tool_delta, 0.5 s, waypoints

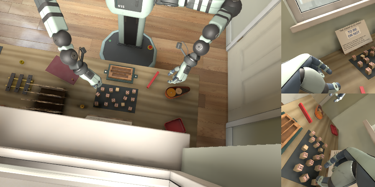R -149 897 318, -3 99 -11, 88 -2 -47, 13, tips 12 21 105, 13 57 105, 5 36 62, -8 34 55. L 213 856 344, -52 85 3, 10 3 99, 14, tips 12 -21 105, 13 -58 105, 5 -37 62, -9 -33 56. Base. Camera 1026, 8 95 29, 100 -8 0

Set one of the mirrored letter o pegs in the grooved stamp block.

R496573522487468455501t500500500i500501499m500500500r500500500 L500499500500500500499t500499500i500500500m501500500r500500500 B500500500
